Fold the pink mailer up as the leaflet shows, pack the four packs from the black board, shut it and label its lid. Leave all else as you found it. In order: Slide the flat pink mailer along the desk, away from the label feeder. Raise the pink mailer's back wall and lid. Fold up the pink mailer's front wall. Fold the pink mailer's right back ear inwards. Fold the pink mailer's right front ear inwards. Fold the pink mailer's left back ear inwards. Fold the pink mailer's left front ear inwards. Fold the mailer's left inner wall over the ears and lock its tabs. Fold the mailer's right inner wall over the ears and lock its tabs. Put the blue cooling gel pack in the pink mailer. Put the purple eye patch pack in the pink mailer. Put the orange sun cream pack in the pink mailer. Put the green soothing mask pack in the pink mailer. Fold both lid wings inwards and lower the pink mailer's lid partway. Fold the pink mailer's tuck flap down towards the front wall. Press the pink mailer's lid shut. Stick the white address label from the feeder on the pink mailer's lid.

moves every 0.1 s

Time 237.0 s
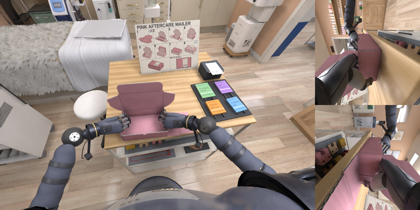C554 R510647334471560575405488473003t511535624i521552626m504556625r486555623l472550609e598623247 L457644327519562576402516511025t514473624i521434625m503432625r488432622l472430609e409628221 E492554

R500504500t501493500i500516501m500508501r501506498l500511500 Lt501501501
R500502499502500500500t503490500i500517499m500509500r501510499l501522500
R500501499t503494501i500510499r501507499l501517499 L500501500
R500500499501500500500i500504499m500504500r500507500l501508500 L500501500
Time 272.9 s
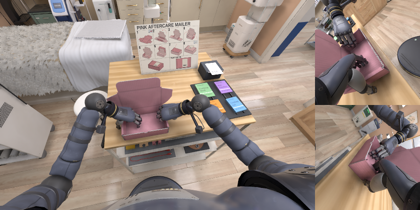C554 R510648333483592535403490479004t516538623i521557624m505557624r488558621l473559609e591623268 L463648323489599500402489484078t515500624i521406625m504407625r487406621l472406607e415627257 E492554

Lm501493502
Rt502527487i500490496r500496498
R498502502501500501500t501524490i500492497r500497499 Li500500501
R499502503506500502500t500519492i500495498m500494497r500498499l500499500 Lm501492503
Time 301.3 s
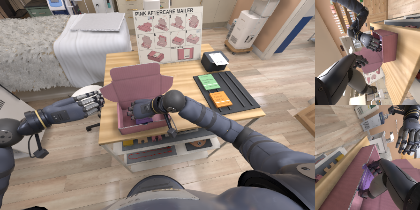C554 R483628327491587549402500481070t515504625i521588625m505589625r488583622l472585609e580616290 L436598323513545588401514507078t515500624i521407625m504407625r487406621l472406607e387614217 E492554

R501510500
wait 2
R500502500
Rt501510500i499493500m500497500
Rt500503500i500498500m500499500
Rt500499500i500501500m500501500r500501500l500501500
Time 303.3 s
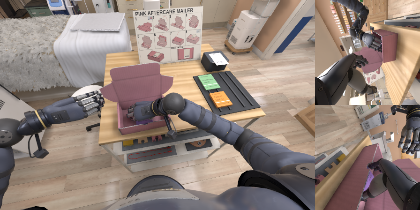C554 R483630327491587549402500481096t515490624i520602626m504603625r487604622l472601604e581616289 L436598323513545588401514507078t515500624i521407625m504407625r487406621l472406607e387614217 E492554

R502457500
R510450502
R523455504e508482515
R543473508
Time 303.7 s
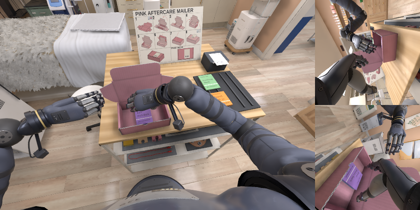C554 R486613327490587549402500481096t515491624i520602626m504603625r487604622l472601604e581610297 L436599323513545589401515507078t515500624i521407625m504407625r487406621l472406607e387614217 E492554

R560491511
R569499512
R570500512e562477464
R568500513e556473461
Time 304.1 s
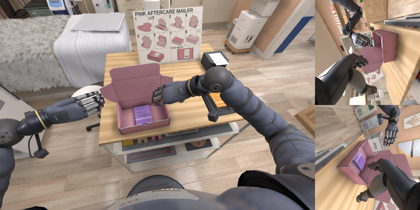C554 R515608332490587549402500481096t515491624i520602626m504603625r487604622l472601604e606601285 L436599323513545588401514507078t515500624i521407625m504407625r487406621l472406607e387614217 E492554

R567501514499500499500e550468460
R566502515496500498500e541466465
R565503516493500498500e530469473
R563505519490500498500
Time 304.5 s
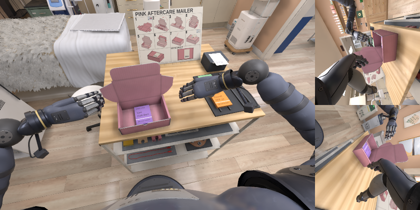C554 R541609337491588546402500481096t515491624i520601626m504603625r487604622l472601604e624588270 L436599323513545589401514507078t515500624i521407625m504407625r487406621l472406607e387614217 E492554

R562507521488500497500
R561508522486500496500
R559509521485500496500
R550518517487500496500
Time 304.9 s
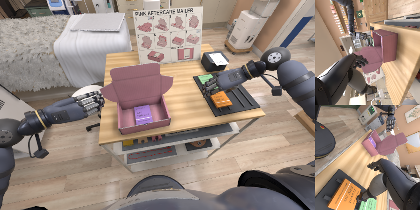C554 R571612345494596526402499480096t515491624i520601626m504603625r487604622l472601604e626582271 L436599323513545589401515507078t515500624i521407625m504407625r487406621l472406607e387614217 E492554

R538524513490500497500
R520518507494500498500
R506507503
hold
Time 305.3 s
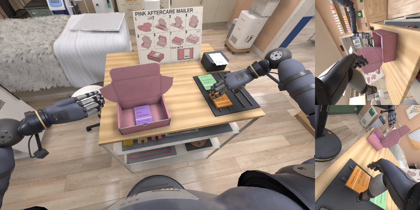C554 R581619348496598517402499480096t515491624i520601626m504603625r487604622l472601604e624584274 L436599323513545588401514507078t515500624i521407625m504407625r487406621l472406607e387614217 E492554

hold
hold
hold
R500510500
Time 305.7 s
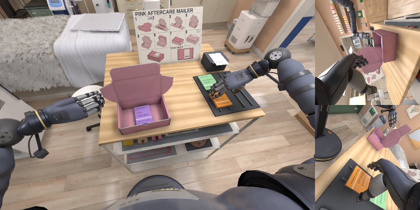C554 R581619348497598517402500480096t515491624i520601626m504603625r487604622l472601604e624584274 L436599323513545588401514507078t515500624i521407625m504407625r487406621l472406607e387614217 E492554

R500519500
R500524500
R500522500
R500514500
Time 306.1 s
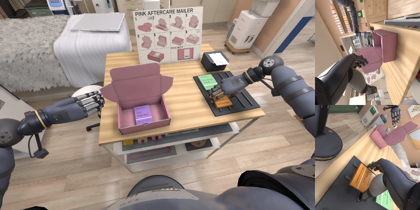C554 R581628348497598517402500480096t515491624i520601626m504603625r487604622l472601604e623587273 L436599323513545588401514507078t515500624i521407625m504407625r487406621l472406607e387614217 E492554

hold
hold
Rt500507501i501499500m500495500r500497500l500496502
Rt500508501i501498500r500496500l500495502
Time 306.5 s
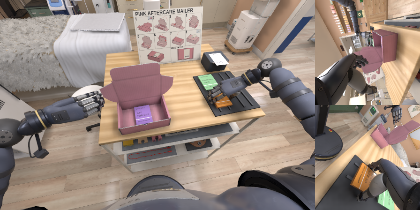C554 R581629348497598517402500480094t515492624i521600626m504602625r487604622l472600605e623588273 L436599323513545588401514507078t515500624i521407625m504407625r487406621l472406607e387614217 E492554

R500500500m500495500r500496500l500495502
Rt500504500i500502499m500495500r500496500l500495502
Rt500499500i500508498m500495500r500496500l499494502
Rm500495500r500496500l499494501
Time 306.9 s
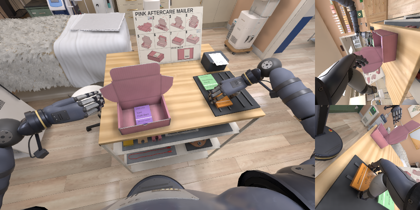C554 R581629348497598517402500480084t515497624i521600626m504594625r487597622l473587610e623588273 L436599323513545588401514507078t515500624i521407625m504407625r487406621l472406607e387614217 E492554

Rm500495500r500496500l499497500
Rm500495500r500496500l499501499
Rm500495500r500496500l499503498
Rm499500500r500498500l499505498
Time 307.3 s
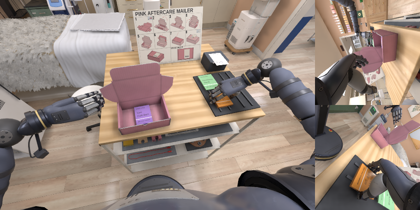C554 R581629348497598517402500480085t515496624i521603625m504590625r488593622l473582611e623588273 L436599323513545588401514507078t515500624i521407625m504407625r487406621l472406607e387614217 E492554

Rt500506501i500498501m500499500l499511497
Rt500513501i500495501m500498500
R500497500t500516501i500493502m500496500
R500482500t500512501m500494500
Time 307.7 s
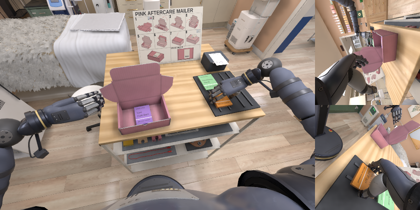C554 R581628348497598517402500480078t516502625i521598627m504592625r487593622l472593608e623587273 L436599323513545588401514507078t515500624i521407625m504407625r487406621l472406607e387614217 E492554

R498465500t499510500i500496501m500490499r500498500l500499500
R489459497t499510500r500497500
R477462492
R462474487t498512500m501490499r500497500
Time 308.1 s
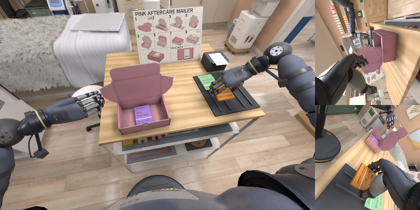C554 R577614347497598517402500480077t516501625i521595627m503591625r487592622l473588609e624584275 L436599323513545588401514507078t515500624i521407625m504407625r487406621l472406607e387614217 E492554

R450487484
R444494483
R443495483
R443496483
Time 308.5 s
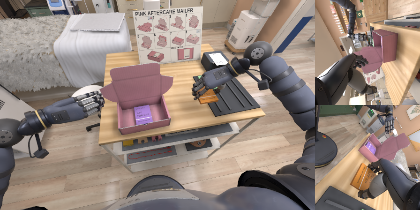C554 R551609340497598517402501480077t516501625i521595627m504591625r487592622l473588610e619587280 L436599323513545588401514507078t515500624i521407625m504407625r487406621l472406607e387614217 E492554

R443497484
R444497486
R445498488
R445499489
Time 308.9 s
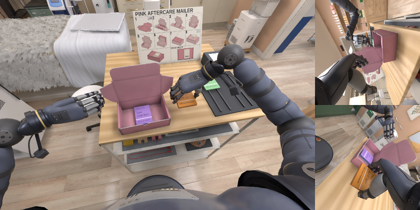C554 R527608334497598517402501480077t516501625i521595627m504591625r487592622l473588610e609594290 L436599323513545588401514507078t515500624i521407625m504407625r487406621l472406607e387614217 E492554

R445500490
R445500490
R445500490500501500500
R445500490
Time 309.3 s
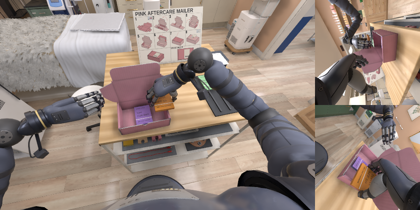C554 R503609330498599517402501481077t516501625i521595627m504591625r487592622l473588609e592599301 L436599323513545588401514507078t515500624i521407625m504407625r487406621l472406607e387614217 E492554

R446501490500500501500
R452505491
R462509493
R479508496
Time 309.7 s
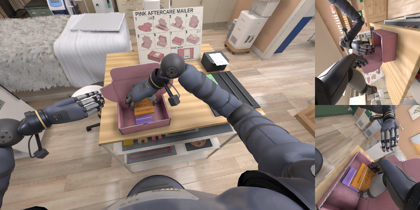C554 R485611328497599517402501481077t516501625i521595627m504591625r487592622l473588609e575601307 L436599323513545588401514507078t515500624i521407625m504407625r487406621l472406607e387614217 E492554

R493503499
hold
hold
R501513500
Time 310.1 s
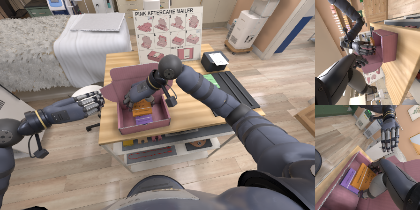C554 R483612327497598517402500481077t516501625i521595627m504591625r487592622l473588609e574602307 L436599323513545588401514507078t515500624i521407625m504407625r487406621l472406607e387614217 E492554

R501527500
R501532499
R501528500
R500523500
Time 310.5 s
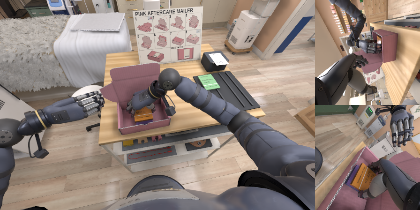C554 R483625327497599517402500481077t516501625i521595627m504591625r487592622l473588609e576606302 L436599323513545588401514507078t515500624i521407625m504407625r487406621l472406607e387614217 E492554

R500517500
R500509499
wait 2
Rt498509501m500493500r501498500l499502499
Rt499503500m500498500r500499500l500501500
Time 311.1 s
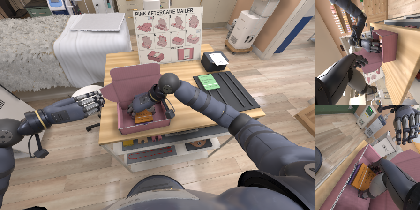C554 R483628327497599517402500481077t515501625i521595627m504591625r488591622l473588610e577608301 L436599323513545588401514507078t515500624i521407625m504407625r487406621l472406607e387614217 E492554

Rt500499500i500501500m500501500r500501500
Rt500498500i500502500m500502500r500503500l500503499
Rt500497500i500503499m500503500r500504500l500503499
Rt500496500m500504500r500505500l500504499
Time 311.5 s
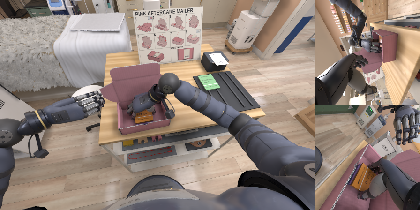C554 R483628327497599517402500481083t515497624i521596627m504594625r487595622l473591608e577608301 L436599323513545588401514507078t515500624i521407625m504407625r487406621l472406607e387614217 E492554

Rt500492499i500506498m500511500r500511500l499512495
Ri500510497
Ri500513496l499509496
R500499500i500508498
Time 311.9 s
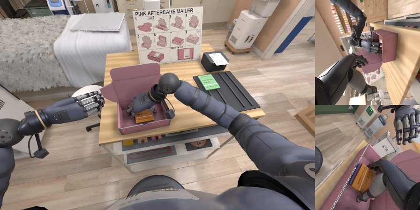C554 R483628327497599517402500481096t515490623i521605624m503604625r487605622l472602604e577608301 L436599323513545588401514507078t515500624i521407625m504407625r487406621l472406607e387614217 E492554

Ri500503499
hold
Ri500498501
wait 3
R500496500
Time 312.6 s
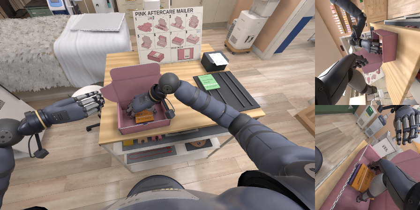C554 R483628327497599517402500481096t515490623i521604625m503604625r487605622l472603603e577608301 L436599323513545588401514507078t515500624i521407625m504407625r487406621l472406607e387614217 E492554

R500477500
R502458501
R514454502
R528461504
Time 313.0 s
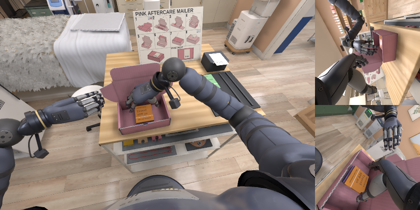C554 R487612328497598517402500481096t515490623i521604625m503604625r487605622l472603603e577602306 L436599323513545588401515507078t515500624i521407625m504407625r487406621l472406607e387614217 E492554

R547478508
R560493511
R566500512
R567501512
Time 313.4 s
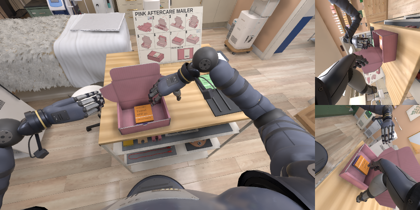C554 R512608332496598517402500481096t515490623i521604625m503604625r487605622l472603603e595597300 L436599323513545588401514507078t515500624i521407625m504407625r487406621l472406607e387614217 E492554

R566501513e545488470
R564501515
R561503522
R556504531
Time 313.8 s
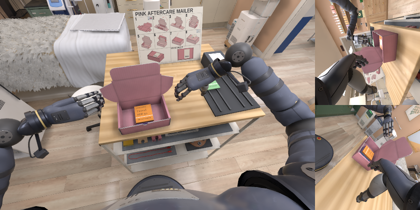C554 R536608338496598517402499481096t515490623i521604625m503604625r487605622l472603603e612592287 L436599323513545589401515507078t515500624i521407625m504407625r487406621l472406607e387614217 E492554

R549505540
R542506546
R538506549
R536507550
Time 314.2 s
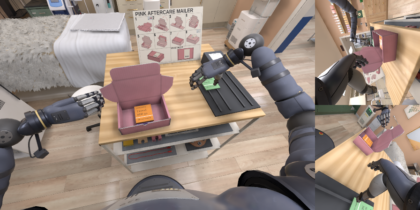C554 R556611356496599516402499481096t515490623i521604625m503604625r487605622l472603603e612588290 L436599323513545589401514507078t515500624i521407625m504407625r487406621l472406607e387614217 E492554

R536507550
R535508549
R530516543501499499500
R522523532
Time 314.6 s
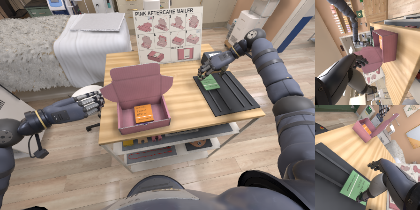C554 R573617378495599516402499480096t515490623i521604625m503604625r487605622l472603603e604584301 L436599323513545588401514507078t515500624i521407625m504407625r487406621l472406607e387614217 E492554

R512517517
R504506506
hold
hold
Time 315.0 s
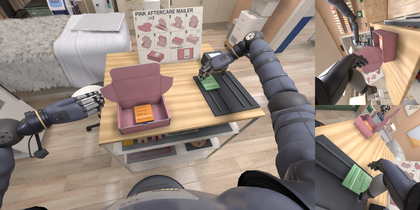C554 R575619381496598517402500480096t515490623i521604625m503604625r487605622l472603603e601583305 L436599323513545589401514507078t515500624i521407625m504407625r487406621l472406607e387614217 E492554

R499501500500500499500
hold
R500505500
R500514500
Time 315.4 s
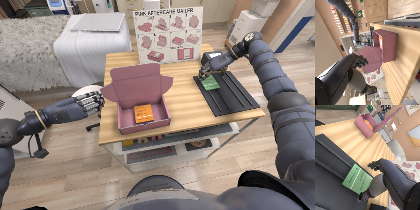C554 R575621380497599517402500480096t515490623i521604625m503604625r487605622l472603603e601583304 L436599323513545588401514507078t515500624i521407625m504407625r487406621l472406607e387614217 E492554

R500522501
R500524501
R501518501
R500508500
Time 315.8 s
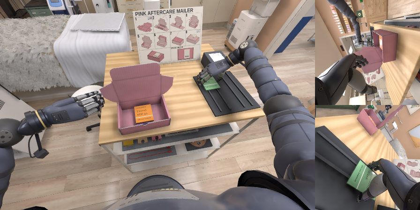C554 R575630381497599517402500480096t515490623i521604625m503604625r487605622l472603603e599586304 L436599323513545588401514507078t515500624i521407625m504407625r487406621l472406607e387614217 E492554

R500501500
hold
hold
R500500500t500508501i500494501m501494500r500495500l500498501
hold
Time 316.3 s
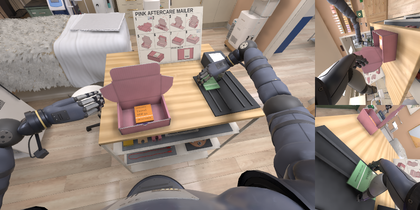C554 R575630381497599517402500480096t515492624i521602625m504603625r487604622l472602603e599586304 L436599323513545588401514507078t515500624i521407625m504407625r487406621l472406607e387614217 E492554

Rt500507500i500495500m500494500r500495500
Rt500505500i500496500m500494500r500495500
Rt500505500i500496500m500494500r500495500
Rt500501500i500498500m500499500r500495500l500503498
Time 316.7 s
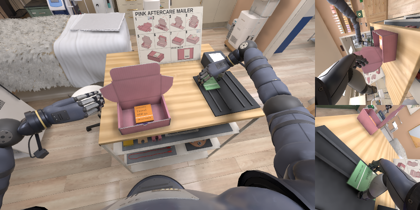C554 R575630381497599517402500480082t516499624i521596625m504595625r488596622l472601604e599586304 L436599323513545588401514507078t515500624i521407625m504407625r487406621l472406607e387614217 E492554

Rt500508501m500499500r500495500
Rt500514501i500496501m500498500
Rt499518501i500493501m500496500r500498500
hold
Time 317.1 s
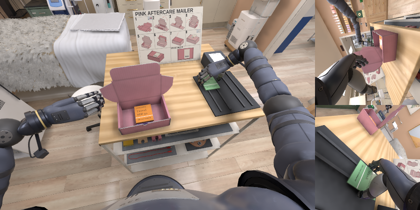C554 R575630381497599517402500480080t516501624i521596626m504596625r487595621l472604602e599586304 L436599323513545588401514507078t515500624i521407625m504407625r487406621l472406607e387614217 E492554

R500490500i500492501m500495500
R500473500
R496461495r500497501
R490459486
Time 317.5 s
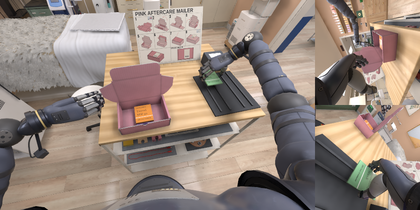C554 R574620380497598517402500480080t515501625i521596626m504596625r487595621l472604602e601584304 L436599323513545588401514507078t515500624i521407625m504407625r487406621l472406607e387614217 E492554

R482468474
R473482462e522508477
R467492454r501498500
R465496451
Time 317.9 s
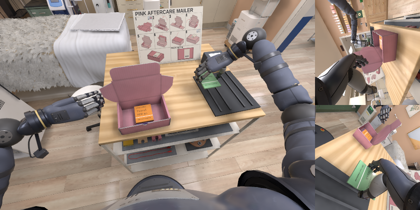C554 R561610363497598517402501480080t515501625i521596626m504596625r488595622l472604602e609586295 L436598323513545588401514507078t515500624i521407625m504407625r487406621l472406607e387614217 E492554

R464496452
R463496453
R461497455
R458497460
